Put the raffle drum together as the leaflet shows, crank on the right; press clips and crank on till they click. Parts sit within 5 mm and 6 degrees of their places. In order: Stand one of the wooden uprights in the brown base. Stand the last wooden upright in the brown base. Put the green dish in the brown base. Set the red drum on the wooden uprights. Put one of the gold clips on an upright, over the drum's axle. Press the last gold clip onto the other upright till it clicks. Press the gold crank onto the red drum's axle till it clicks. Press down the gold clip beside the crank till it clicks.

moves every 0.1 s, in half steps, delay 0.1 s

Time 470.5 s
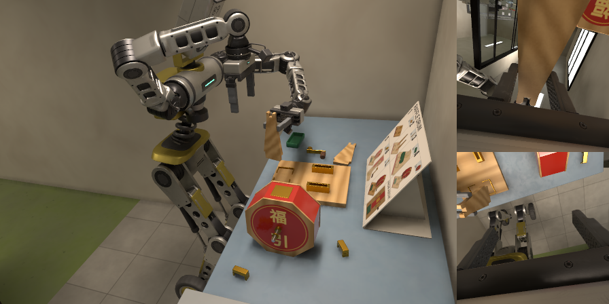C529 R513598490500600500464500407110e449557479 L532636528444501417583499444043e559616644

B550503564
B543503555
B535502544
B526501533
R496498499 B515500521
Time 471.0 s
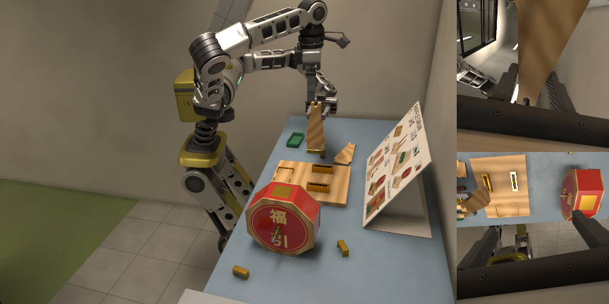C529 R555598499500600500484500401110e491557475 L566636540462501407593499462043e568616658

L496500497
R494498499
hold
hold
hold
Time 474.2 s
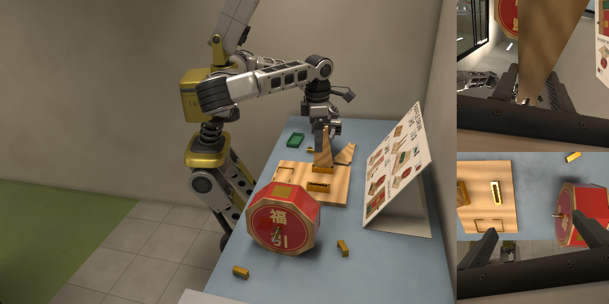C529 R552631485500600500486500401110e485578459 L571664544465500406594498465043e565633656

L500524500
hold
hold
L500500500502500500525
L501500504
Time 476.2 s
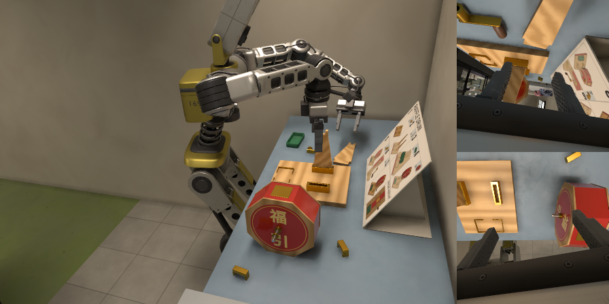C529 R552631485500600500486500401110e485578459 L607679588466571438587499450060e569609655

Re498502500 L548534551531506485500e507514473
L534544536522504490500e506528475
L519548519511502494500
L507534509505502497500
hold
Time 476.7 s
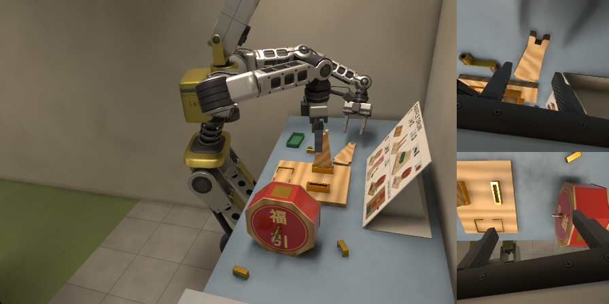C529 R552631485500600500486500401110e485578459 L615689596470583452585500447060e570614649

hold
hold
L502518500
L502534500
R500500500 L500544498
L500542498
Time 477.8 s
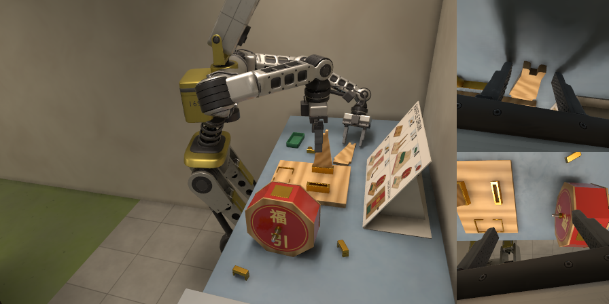C529 R552631485500600500486500401110e485578459 L615702596470583452585500447060e570625644

L500500500502500500460
L500498500502500500460
L500498500500500500460
L500500500500500500490
L500500500500500500490
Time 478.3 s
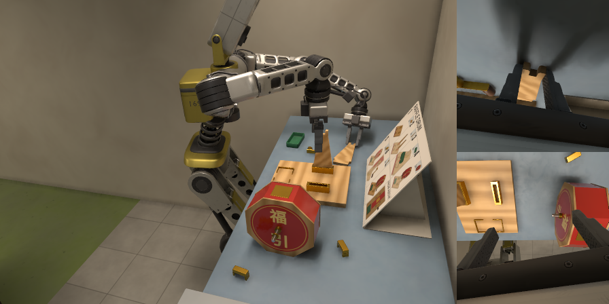C529 R552631485500600500486500401110e485578459 L615702596470583453585501447031e570625644

L500500500500500500490
L500500500
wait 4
L500472500
L500442498498502498500
L500418490495508491500
L497410481492514487500
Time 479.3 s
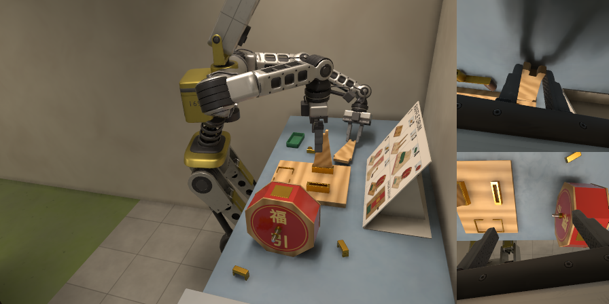C529 R552631485500600500486500401110e485578459 L615694596471583453584499446031e570616649

L496408473491520482500
L495414469490526478500
L495416467488528476500
L495416467488528476500
L495416467488526476500
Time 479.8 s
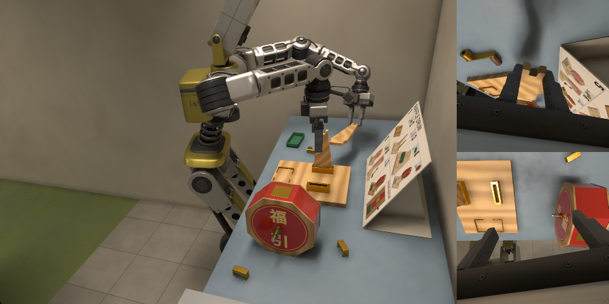C529 R552631485500600500486500401110e485578459 L614668587478584451566476429031e569601654

L496416465490526476500e491454503
L496416465490526476500e492456499
L496416465488528476500e492460497
L495416467488528476500
L496416465488528476500
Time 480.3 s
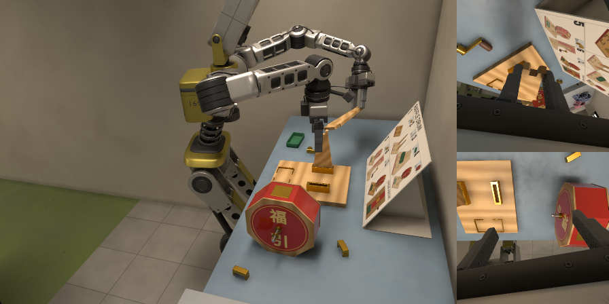C529 R552631485500600500486500401110e485578459 L613648579484584448542458420031e567590654

L494416464488526476500
L496416465488526476500
L493414466488526476500
L494416464488526476500
L496416465488526474500
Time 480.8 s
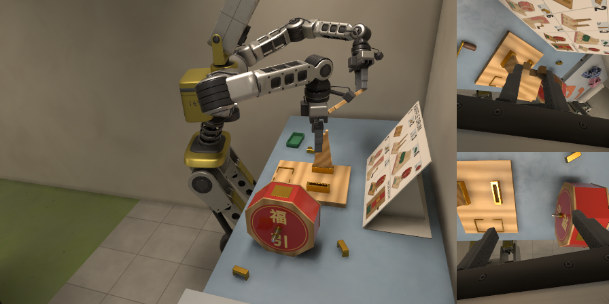C529 R552631485500600500486500401110e485578459 L611625570490581442509443418031e565583651

L496416465490528474500
L495418467490526476500
L495424469490524478500
L496438475491520482500
L497452481494514487500
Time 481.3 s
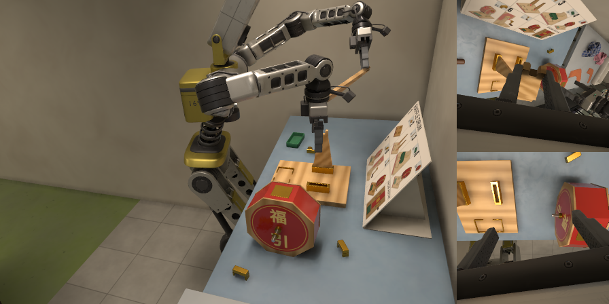C529 R552631485500600500486500401110e485578459 L610604561493577437477437426031e564578644

L498474489495508493500
L499492496
hold
hold
B499500499
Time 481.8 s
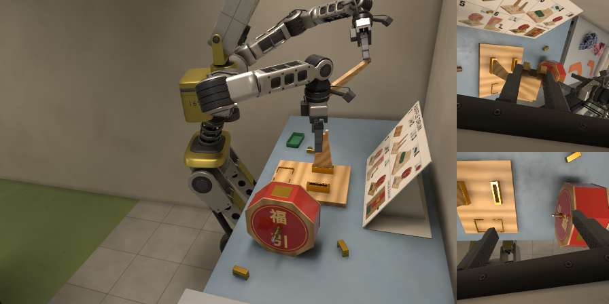C529 R552631485500600500486500401110e485578459 L610599559493576435470437429031e564577643

B491500496
B476500491
B461501485
B450501480
B445501478
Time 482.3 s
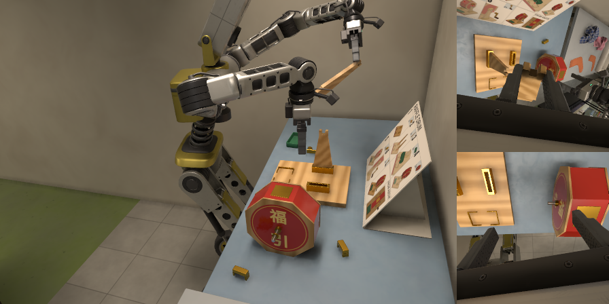C529 R533631484500600500482500402110e465578461 L594599556491576436467437430031e552577642

R498500500 B446501478
L500500500 B453501481
R502500500 B466500486
B483500493
hold
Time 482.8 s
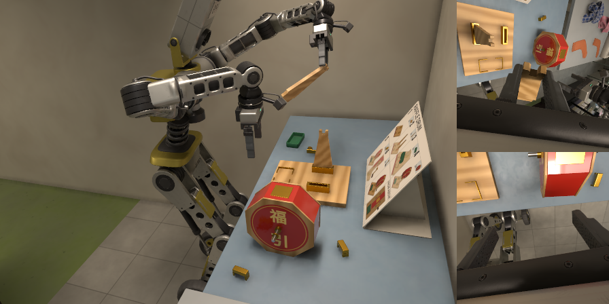C529 R505631484501600500476500403110e436578465 L570598552487576436463437432031e534577641

hold
hold
hold
hold
hold
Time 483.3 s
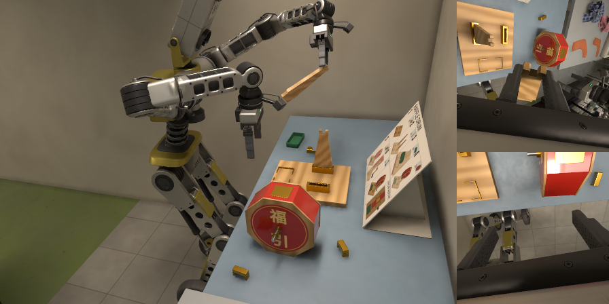C529 R507631484500600500477500403110e437578465 L572599552487576436463437432031e534577641

L500502498
L497508491497506495500
L495516483494514489500
L494526477491520482500
L493532470487524480500
L491534468486526477500
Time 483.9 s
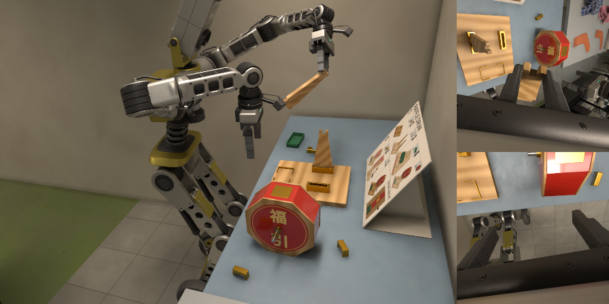C529 R506631484500600500477500403110e437578465 L570604547487573433447438442031e536581641

L491534468486526477500
L489534468488526478500
L490534466488526478500
L490534466486526477500
L491534468486526477500
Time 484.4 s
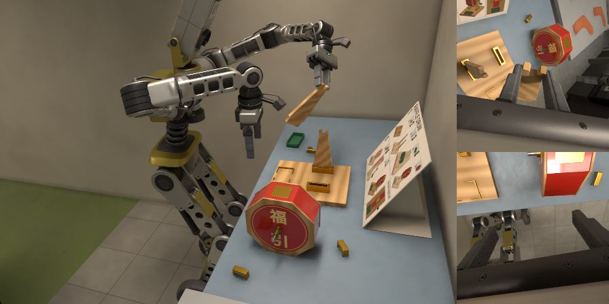C529 R506631484500600500477500403110e437578465 L568614538485568428423447466031e539589639

L491534468486526475500
L490536466488526476500
L490536466488526478500
L489534468488526478500
L489534468486526477500
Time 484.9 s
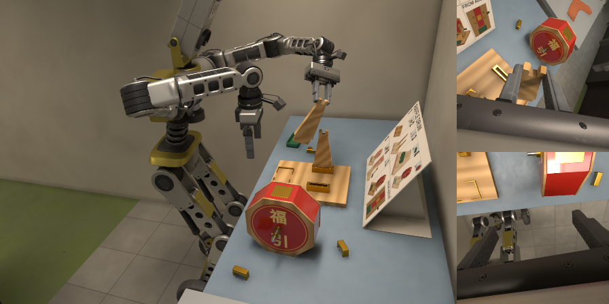C529 R507631484500600500477500403110e437578465 L565623529481563424407463493031e541598634

L491534468486526477500
L489536468488526478500
L489536468488526476500
L489536468486526475500
L489536470486526477500
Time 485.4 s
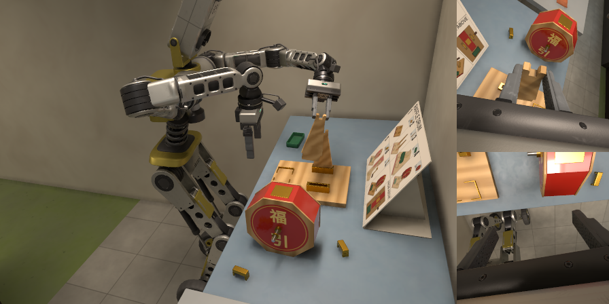C529 R506631484500600500477500403110e437578465 L562633520476558422403485520031e540607626

L490548474489522480500
L491558478493518483500
L496560485494512489500
L499552494
L500532500
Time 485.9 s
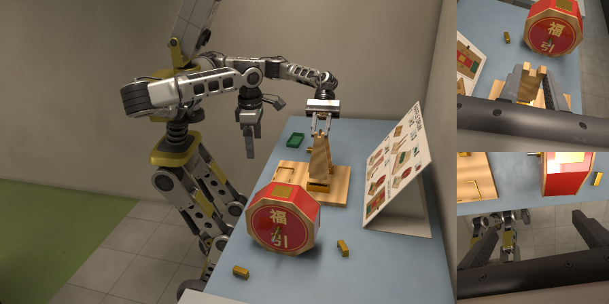C529 R507631484500600500477500403110e437578465 L561647516471555422406499534031e538617620

hold
L500500500
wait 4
L502500500
hold
hold
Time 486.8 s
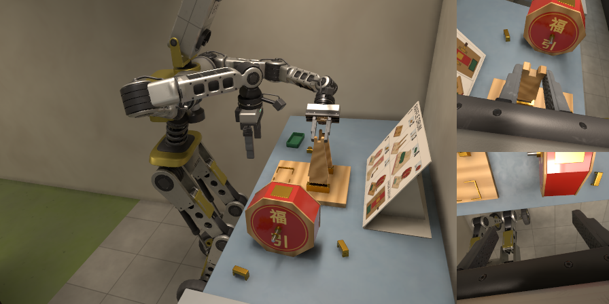C529 R506631484500600500477500403110e437578465 L561648516472556422406499534031e538618620

hold
L500508502
L500518502
L500524502
L500520500
L500512500
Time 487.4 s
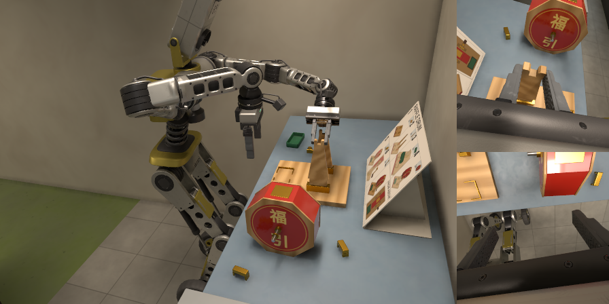C529 R507631484500600500477500403110e437578465 L561652516472556422406499534031e538620620

hold
hold
hold
hold
hold
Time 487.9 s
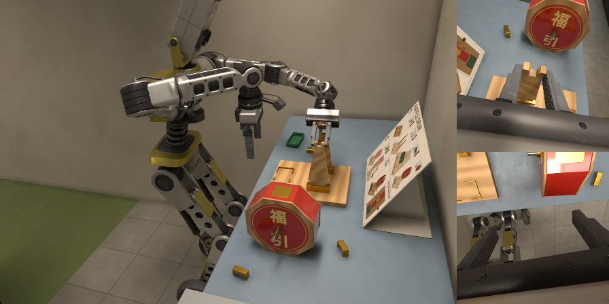C529 R506631484500600500477500403110e437578465 L561653516472556422406499534031e538620620

L500516500
L500530500
L500524500
hold
hold
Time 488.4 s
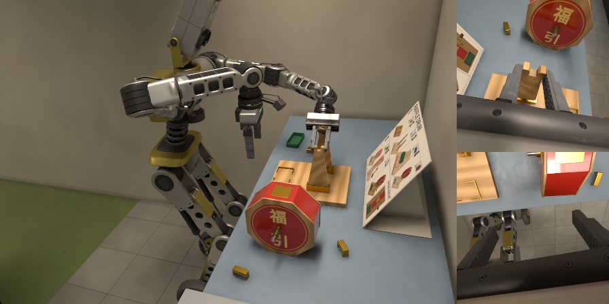C529 R507631484500600500477500403110e437578465 L561657516472555422406499534031e537623620

L500500500500500500525
L501496504
L509482522
L515468543500498498528
L519454556503490492500
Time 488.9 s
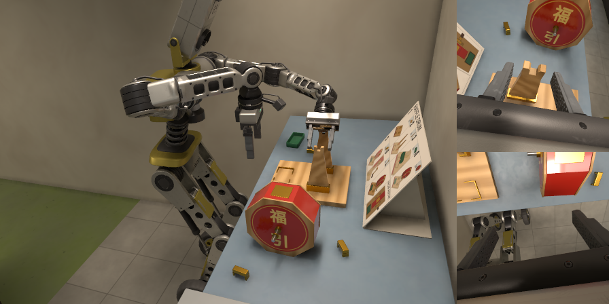C529 R506631484500600500477500403110e437578465 L562654519472556422406499533070e539621625

L514448559504482487500e519442590
L507452556507476481500e514428587
L501462555512472480500e503420578
L492478558517472481500e496418562
L487494565521474483500e487412553
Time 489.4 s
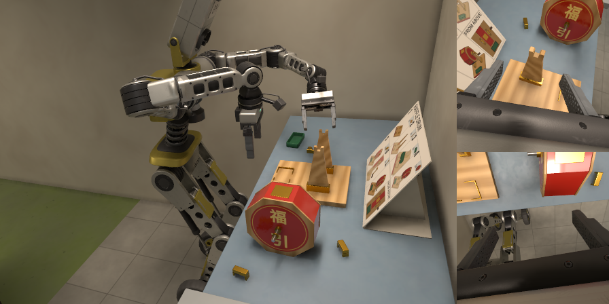C529 R506631484500600500477500403110e437578465 L564643534497564423402513514084e541602646

L481512578527478486500e480414545
L477530589532482489500e477426541
L476546597534486491500e480450537
L475556601535492496500
L477562602535498500500
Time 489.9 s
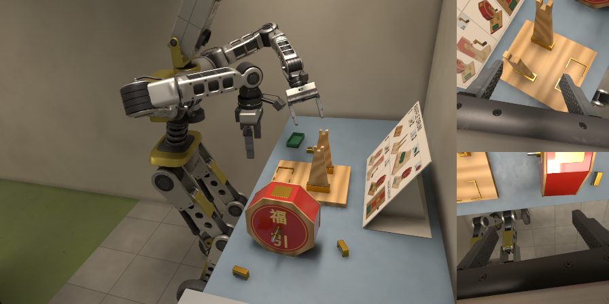C529 R506631484500600500477500403110e437578465 L559650557517581444403522502084e536586658

L481564602534504502500
L485564603534508504500
L489564604534512506500
L495562605534516506500e493512529
L501558606534520506500e491508527
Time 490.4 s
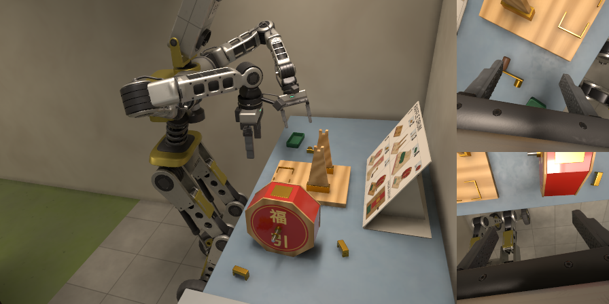C529 R506631484500600500477500403110e437578465 L554667585513595470403518515084e533588668

L507550605531524507500e491514529
L511548603529526509500e492532537
L516550598527526509500e494542537
L518554588523522506500e497550528
L512554559515516505500e499538516
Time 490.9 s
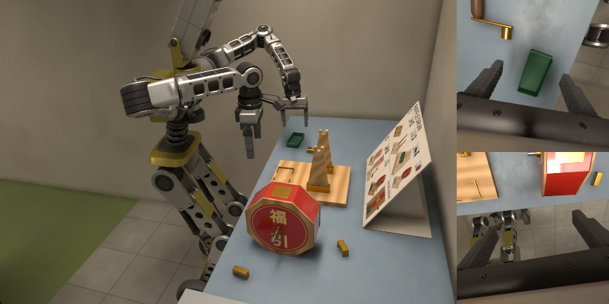C529 R506631484500600500477500403110e437578465 L557680612502600495408504539084e531597677

L505550529508508501500e504528501
L502532511504504501500
hold
hold
hold
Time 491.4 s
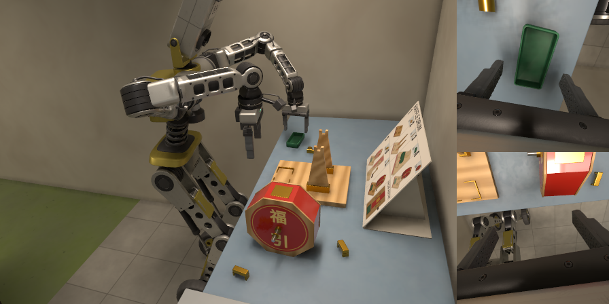C529 R506631484500600500477500403110e437578465 L558689619500600500411500545084e532601677

hold
L498516500
L498534500
L498544500500498500500
L498542500e505532497
L498538500e502538502
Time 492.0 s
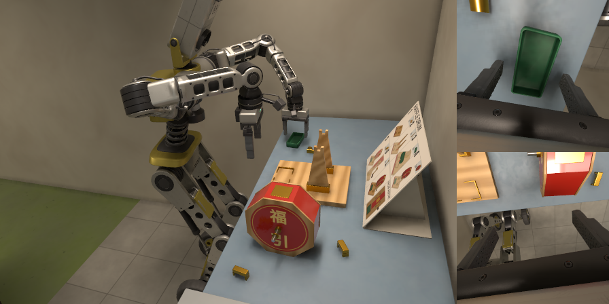C529 R506631484500600500477500403110e437578465 L557697618500600500410500544084e533605676

L500534500e502530498
L500520500e502514498
Le500504502
L500500500
L500500500500500500468
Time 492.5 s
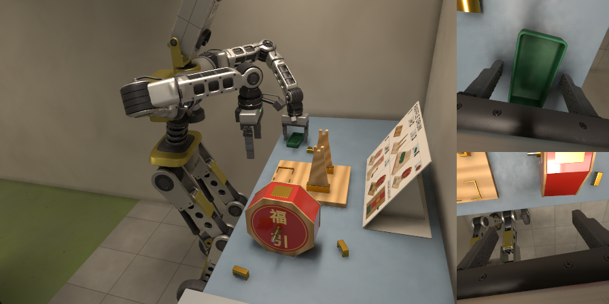C529 R506631484500600500477500403110e437578465 L557702618500600500410500544084e533610675

hold
hold
hold
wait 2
L498472498
L498446489
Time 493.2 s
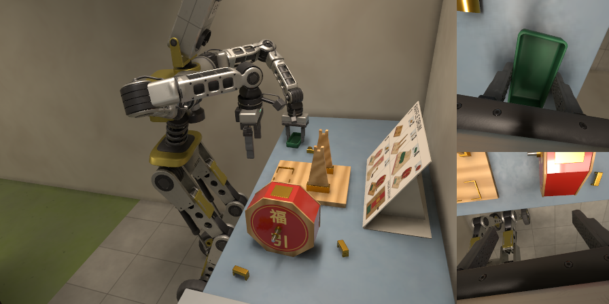C529 R507631484500600500477500403110e437578465 L557700618500600500410500544055e533609676

L490440462e507468485
L477450433500498500500e516470462
L471466410500496500500e527480436
L466482399500494500500
L465488395
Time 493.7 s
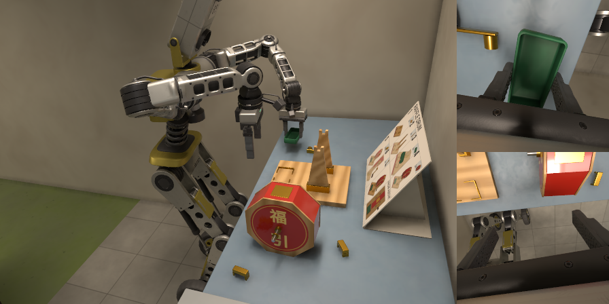C529 R506631484500600500477500403110e437577465 L551688597500600500409500541055e538603664

L465492395500496500500
L465488393
L465488395500496502500
L465488395498496500500
L467488395498496500500e494500402
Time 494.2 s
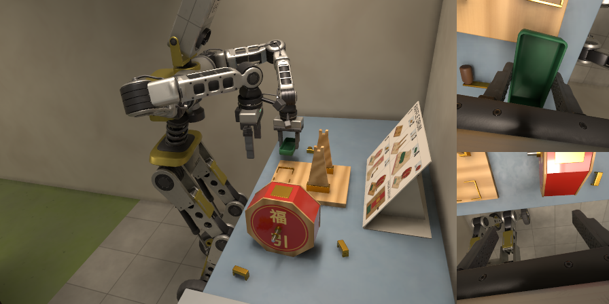C529 R506631484500600500477500403110e437578465 L542685571500600500408500538055e542604639

L467488395500496500500
L467490397500496500500
L467504405498496500500
L475522421498496500500
L484538449
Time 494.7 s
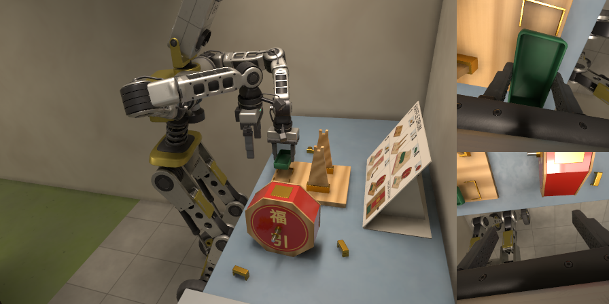C529 R506631484500600500477500403110e437578465 L534686545500600500406500535055e537608614

L492546474
L497532491
hold
hold
hold
L504508503
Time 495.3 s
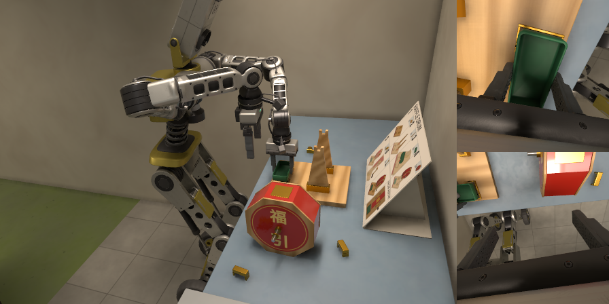C529 R506631484500600500477500403110e437578465 L533692542500600500406500534055e535612610

L504518503
L502520502
L500516500
L500514502
hold
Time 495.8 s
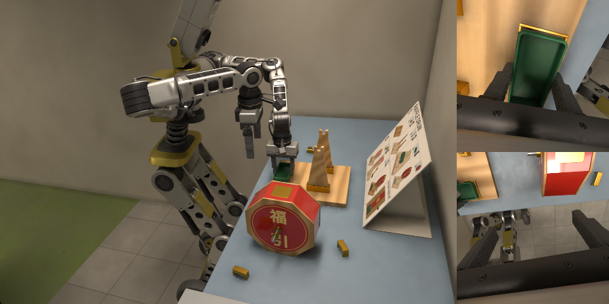C529 R506631484500600500477500403110e437578465 L534695542501600499406501534055e535614610

hold
hold
L500494500
L500480500
L500480500
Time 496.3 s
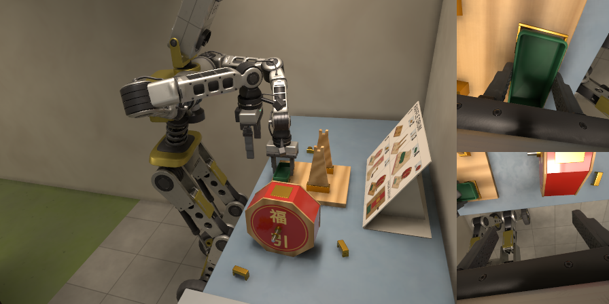C529 R507631484500600500477500403110e437578465 L534693542500600500406500534055e535613610

hold
hold
hold
L498508500502500502500
L498516500
L498520500502500502500
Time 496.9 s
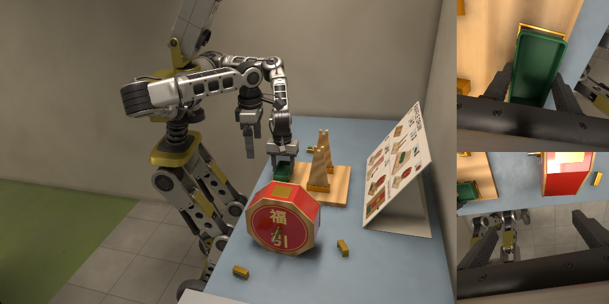C529 R506631484500600500477500403110e437578465 L533694542499600501406499534055e535614610

L500518500
L500510500
hold
hold
R506506489497502491500 L500500500500500500523
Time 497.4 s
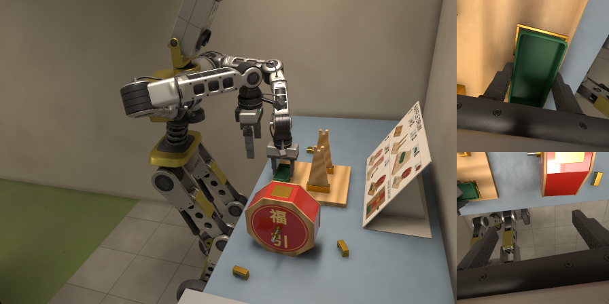C529 R506631484500600500477500403110e437578465 L533696542498600501406498534055e534615609

R510512475495504483500 L500496500
R514518464492508474500 L500474500
R517522458489510470500 L502450502
R520524455487510467500 L499434518
R520522453488508465500 L495430540
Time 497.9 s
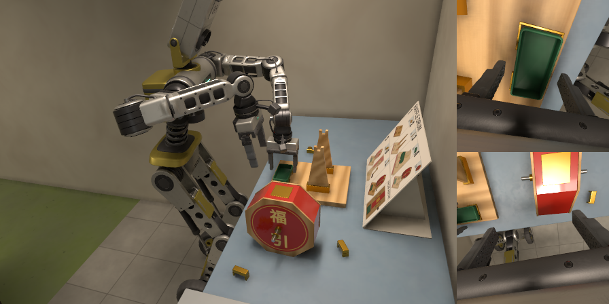C529 R511636475523597492470499405110e429595461 L533687544499600501406498535078e536609612

R520522453488508465500 L493440568
R522524455488510465500e505666507 L487452587e523450583
R521530457487510467500e498640524 L486458595
R513536458489510472500e488612533 L488458597
R507544469491508480500e484586534 L488460597
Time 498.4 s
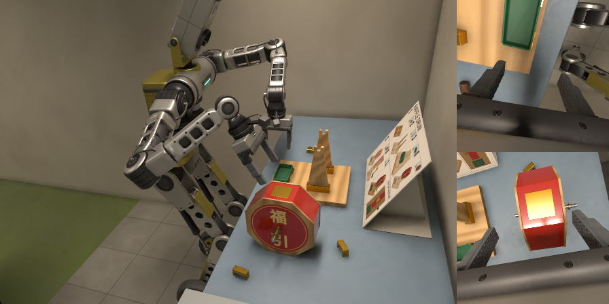C529 R516643463550584479462500408110e428634464 L530673566499600500406499534078e540597634

R505546483494504489500 L487460599
R501530492 L487458599
R500510498 L488458597
R500500500 L488462593
L487464587
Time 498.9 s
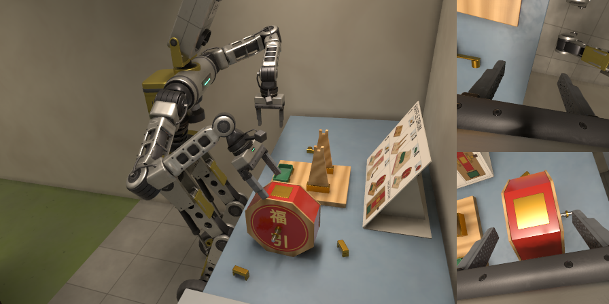C529 R517649461554581476460500408110e425642468 L527662591499600500406499534078e536590661

L490470571
L493478552e474490557
L497490528e485492530
L498496510
hold
